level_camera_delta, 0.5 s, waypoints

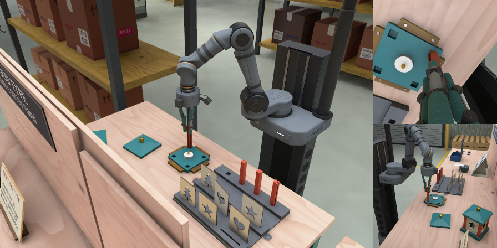R -9 791 1182, 0 100 0, -38 0 92, 19. Base. Camera 914, -1 54 84, 100 3 0

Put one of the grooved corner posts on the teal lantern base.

R500524500500500500487 B500500500
